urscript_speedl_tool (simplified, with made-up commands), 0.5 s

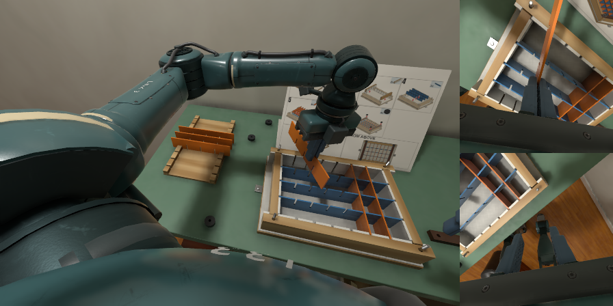R 344 276 103, 0 100 -1, 77 0 -64, 41. L 201 343 326, -1 100 0, 99 1 17, 2. Base. Head 40 46. Camera 486, 0 72 70, 100 0 0

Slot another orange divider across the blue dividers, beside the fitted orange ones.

right: speedl(in_tool([0.000, 0.000, 0.000, 0.00, 0.00, 0.00]), a=5)
right: rq_move(161)
left: speedl(in_tool([-0.163, 0.129, 0.045, 0.00, 0.00, 0.70]), a=5)
left: rq_move(255)
set_base([0.000, 0.000, 0.000])
set_head([0.00, 0.00])
